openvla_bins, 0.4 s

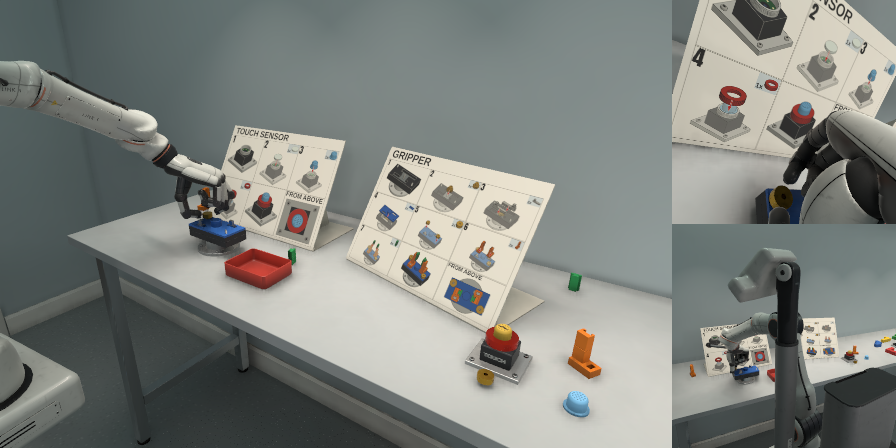R -345 -19 1272, 5 91 40, 92 -20 35, 17, tips 24 40 155, 25 93 157, 9 62 101, -14 58 88, -30 55 80. Base. Camera 521, -1 -93 -37

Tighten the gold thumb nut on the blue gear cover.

126 128 131 126 57 98 31 128 128 128 128 128 128 128 127 129 128 128 132 128 127 130 128 128 128
